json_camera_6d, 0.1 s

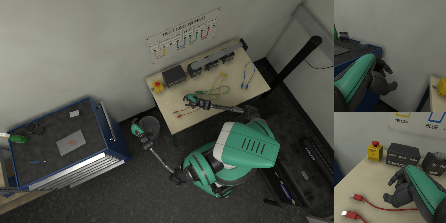R 140 -73 1652, -46 34 82, -36 -92 18, 13, tips 14 27 124, 15 66 125, 6 43 74, -10 40 66, -22 39 60. L -200 65 1491, 6 -53 84, 93 35 16, 12, tips 15 -28 125, 15 -66 125, 6 -44 74, -10 -40 66, -22 -39 59. Base. Camera 1620, -6 -31 -95
{"right": {"position": [0.140, -0.073, 1.652], "rotation": [-0.811, 0.208, -0.547, -0.358, -0.916, 0.183], "gripper": 0.013, "thumb": [0.014, 0.027, 0.124], "index": [0.015, 0.066, 0.125], "middle": [0.006, 0.043, 0.074], "ring": [-0.010, 0.040, 0.066], "little": [-0.022, 0.039, 0.060]}, "left": {"position": [-0.200, 0.065, 1.491], "rotation": [0.374, -0.772, -0.514, 0.925, 0.346, 0.155], "gripper": 0.012, "thumb": [0.015, -0.028, 0.125], "index": [0.015, -0.066, 0.125], "middle": [0.006, -0.044, 0.074], "ring": [-0.010, -0.040, 0.066], "little": [-0.022, -0.039, 0.059]}, "base": [0.000, 0.000, 0.000]}

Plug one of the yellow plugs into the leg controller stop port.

{"right": {"position": [0.179, -0.105, 1.657], "rotation": [-0.829, 0.169, -0.532, -0.309, -0.933, 0.186], "gripper": 0.013, "thumb": [0.015, 0.027, 0.124], "index": [0.015, 0.066, 0.125], "middle": [0.006, 0.043, 0.074], "ring": [-0.010, 0.041, 0.066], "little": [-0.021, 0.039, 0.060]}, "left": {"position": [-0.200, 0.065, 1.491], "rotation": [0.374, -0.772, -0.514, 0.926, 0.345, 0.155], "gripper": 0.012, "thumb": [0.015, -0.028, 0.125], "index": [0.016, -0.066, 0.126], "middle": [0.006, -0.044, 0.075], "ring": [-0.010, -0.040, 0.066], "little": [-0.021, -0.038, 0.060]}, "base": [0.000, 0.000, 0.000]}
